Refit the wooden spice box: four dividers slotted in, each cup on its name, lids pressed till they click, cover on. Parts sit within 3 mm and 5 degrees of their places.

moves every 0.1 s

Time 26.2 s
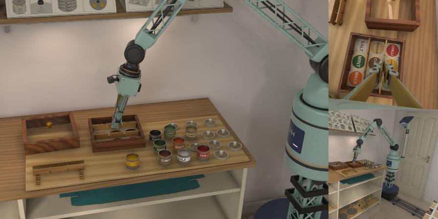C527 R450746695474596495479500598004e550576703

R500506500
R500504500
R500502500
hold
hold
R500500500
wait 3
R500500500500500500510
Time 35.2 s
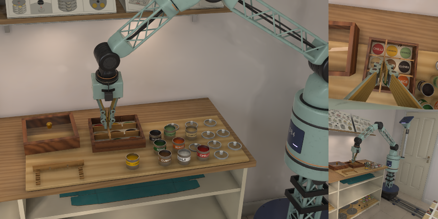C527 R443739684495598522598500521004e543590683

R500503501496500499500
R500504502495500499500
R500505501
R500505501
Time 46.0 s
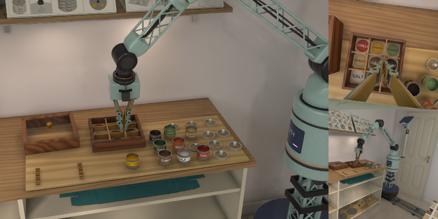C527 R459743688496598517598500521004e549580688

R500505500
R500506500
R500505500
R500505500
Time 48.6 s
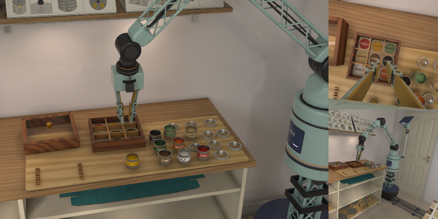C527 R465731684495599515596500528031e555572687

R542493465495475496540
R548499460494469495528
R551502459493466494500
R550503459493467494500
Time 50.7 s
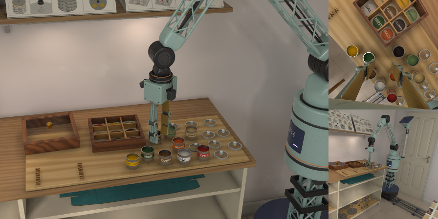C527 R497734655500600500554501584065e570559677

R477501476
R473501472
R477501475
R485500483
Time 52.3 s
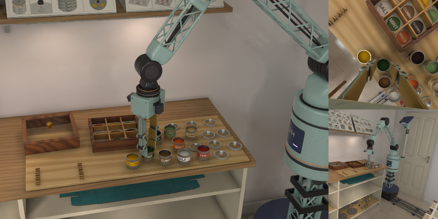C527 R486742644500600500554500584050e561570669

hold
hold
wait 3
R499493501
R496486503
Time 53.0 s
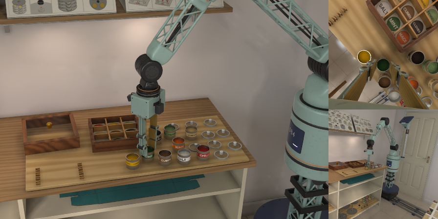C527 R486742644500600500554500584050e562570669

R487475511
R477470520
R467470529
R459475534
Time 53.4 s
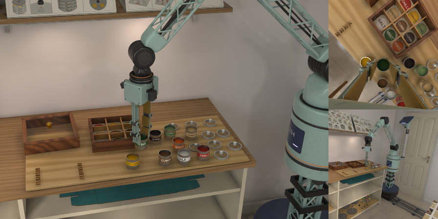C527 R478730651500600500554500584050e562567676

R456480537
R457484538
R462490533
R469498526
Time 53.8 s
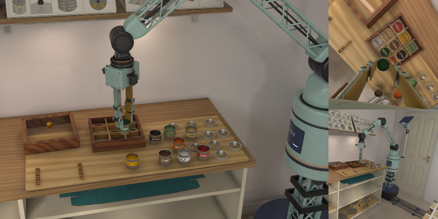C527 R460723666502600499554500584050e555572685

R480505516
R490508508
R497507503
hold
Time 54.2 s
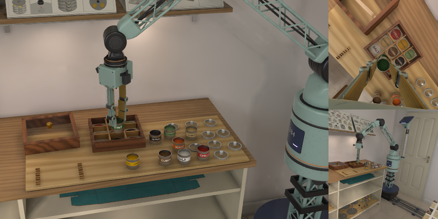C527 R455725670500600500554500584050e552576687

hold
hold
hold
R500509500
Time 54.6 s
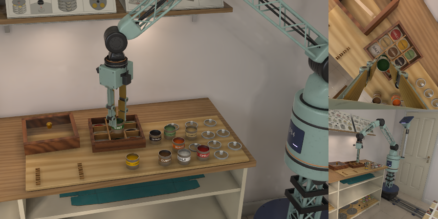C527 R455725670500600500554500584050e552576687

R499519500
R499529500
R500529500
R500523500
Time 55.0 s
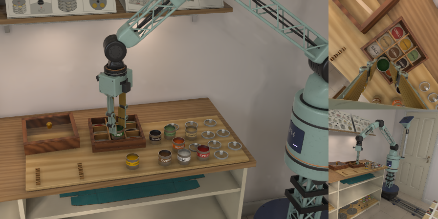C527 R455735670501600500554500584050e548581686

R500514500500500501515
R501505500
hold
hold
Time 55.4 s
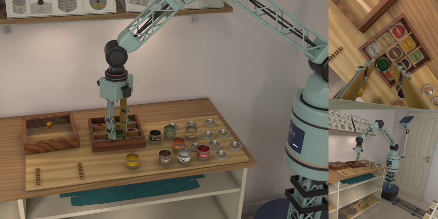C527 R455739670500600500554500584065e547583686

hold
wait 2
R500493500
R501484500
R509475501500499500500
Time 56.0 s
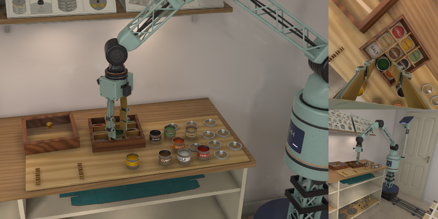C527 R455736670500600500554500584065e548581686

R519473502500498500500
R537483505500494499500
R551494507500489499500
R559503508500487499500
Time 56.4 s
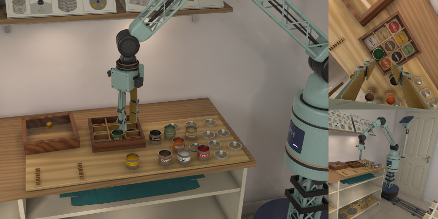C527 R468729672499600500547501588065e558568688

R560504508500487499500
R553506507500489498500
R543507506501492497500
R527509504501496497500
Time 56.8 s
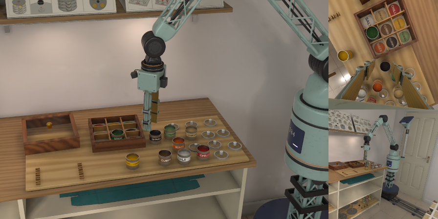C527 R490732676498600500533501595065e568558689

R514509502
R505507501
hold
hold
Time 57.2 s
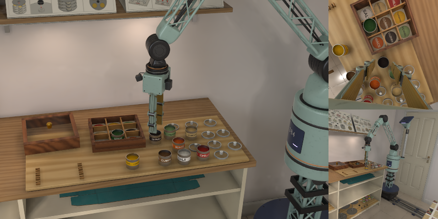C527 R494734676499600500531500595065e568558689

hold
hold
R500509500500499500500
R500517501
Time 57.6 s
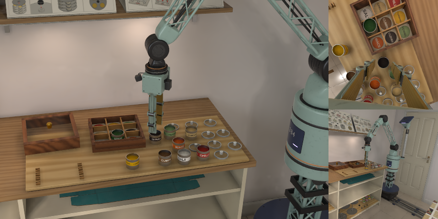C527 R494735676500600500531500595065e567559689

R500521501
R500517500500500500475
R500510500
R500505500
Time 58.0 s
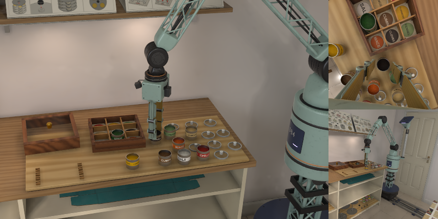C527 R494742676501600500531500595065e563563688

hold
hold
hold
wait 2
R499493500
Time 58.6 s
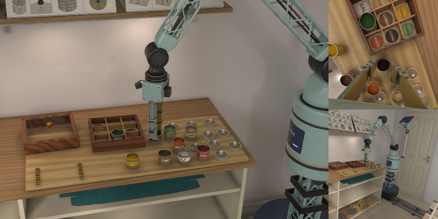C527 R494742676500600500531500595051e563563688

R499484500
R499469501
R496460503500501500500
R485461509500504500500
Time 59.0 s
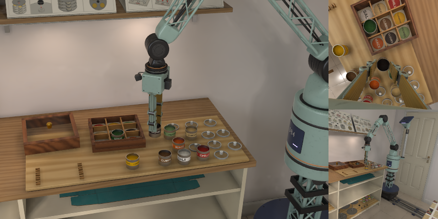C527 R493731677499600500531500595051e569557690

R471469516500508499500
R457481522500513498500
R451489526500516499500
R455499524500514501500
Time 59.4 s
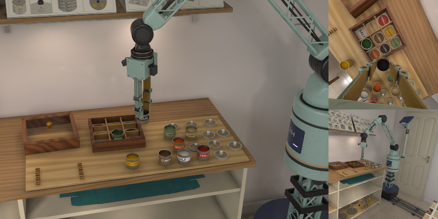C527 R478721685502600500546499589051e565560695

R465505520500510502500
R479510512
R490512506501502502500
R497508501
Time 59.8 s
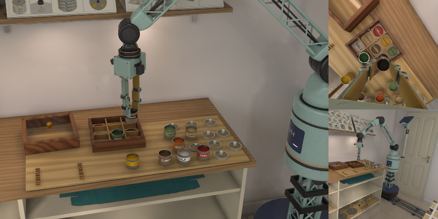C527 R468724690502600499554500584051e559566699

R500503500
hold
hold
hold
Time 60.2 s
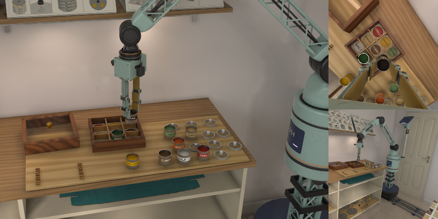C527 R468725690500600500554500584051e559566698

R499509500
R499519500
R499529500
R500530500
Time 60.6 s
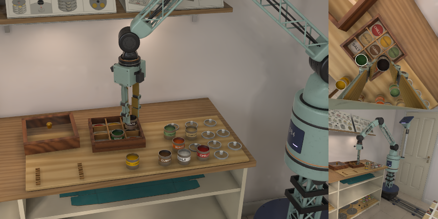C527 R467734690501600500554499584051e555570698

R500523500
R501514500500500501514
R501505500
hold
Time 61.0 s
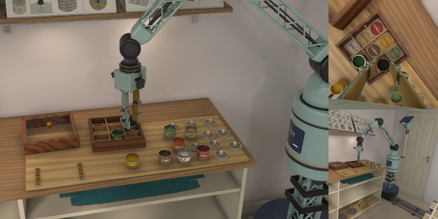C527 R467739690500600500554500584058e553573698

hold
hold
R500500500
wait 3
R503491498
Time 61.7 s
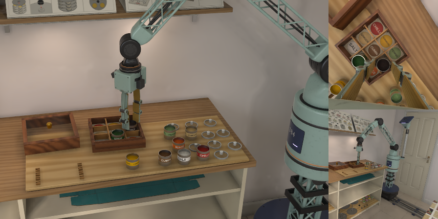C527 R467739690500600500554500584065e553573698

R508483495
R525478486
R542482476
R556488468
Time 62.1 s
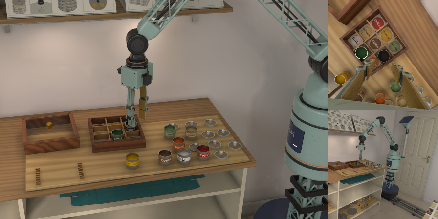C527 R477732685500600500555500584065e561564695

R561494464
R563501463
R563501464
R556503469
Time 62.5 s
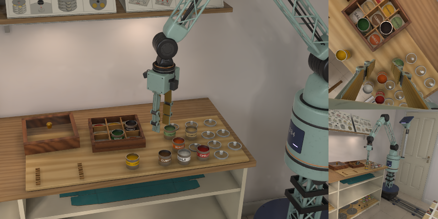C527 R500731672498600500555501584065e575553686

R546505474
R531508482
R518508489
R507506496
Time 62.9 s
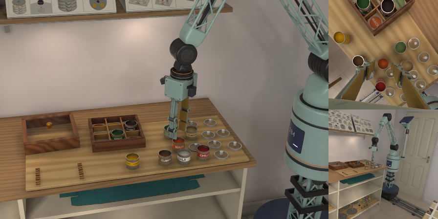C527 R517733662498600501554500584065e580550680

R502503499
hold
hold
hold
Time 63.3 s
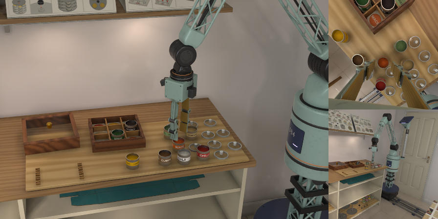C527 R518734662500600500554500584065e579550680

R500509500
R501518500
R501521500
R501516500500500500475
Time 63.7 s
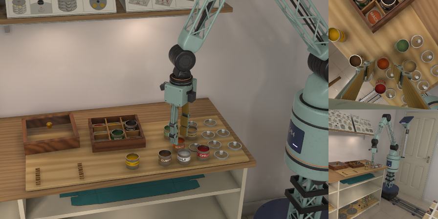C527 R518739662501600500554500584065e576554679

R500510500
hold
R500500500
hold
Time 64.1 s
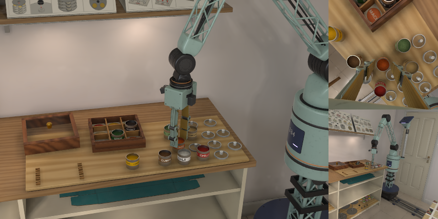C527 R518742662501600500554500584065e574555678

hold
hold
hold
hold
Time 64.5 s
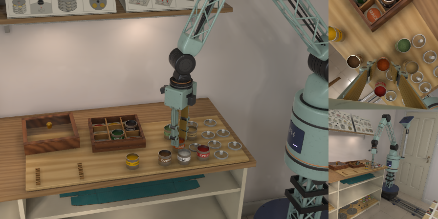C527 R518742662500600500554500584050e574555678

R498493500
R494484502
R480474506
R464471510
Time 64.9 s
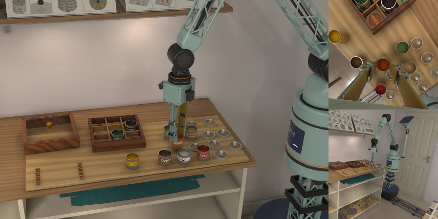C527 R516738662500600500554500584050e576553680

R449475513
R440480516
R437485517500500501500
R438487517
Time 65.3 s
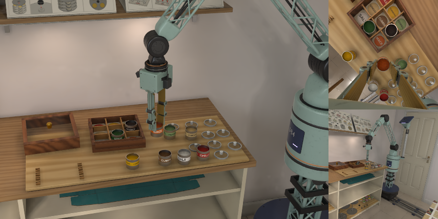C527 R492727669503600500554499584050e570557686

R445490515
R454494513
R469500508
R482504504
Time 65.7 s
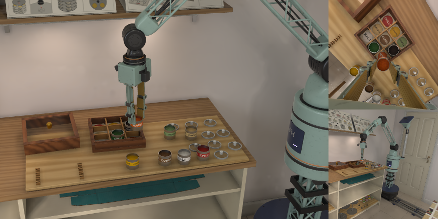C527 R473724673502600499554499584050e561565689

R493505502
hold
hold
hold
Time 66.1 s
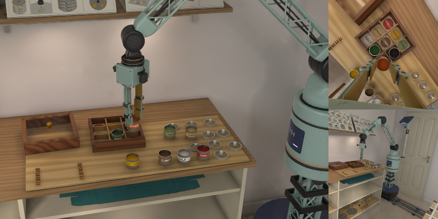C527 R471725674500600500554500584050e561565689

hold
R500509500
R499520500
R499529500
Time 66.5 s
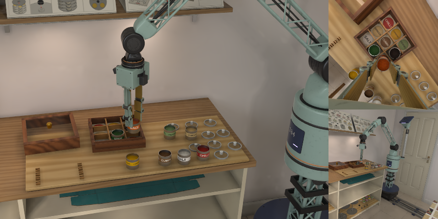C527 R471729674500600500554500584050e559567689

R500530500
R500523500
R500514500500500501515
R500505500
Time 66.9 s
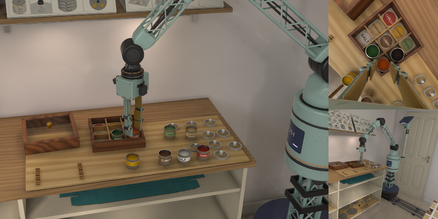C527 R471739674501600500554500584050e554572688

hold
hold
hold
hold
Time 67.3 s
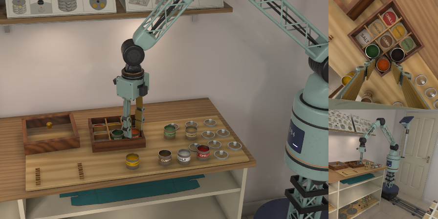C527 R471739674500600500554500584065e554572688

R501492499
R503484496
R512478486
R523480474
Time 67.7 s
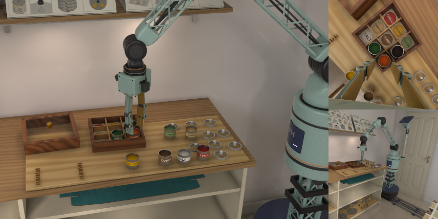C527 R473734672500600500555501584065e558569687

R534488461
R541496453
R544501449
R544501450
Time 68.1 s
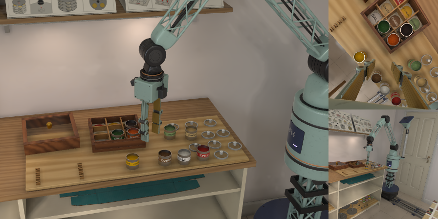C527 R491731651499600500555500584065e568561676

R539501456
R531505464
R520507477
R511509488
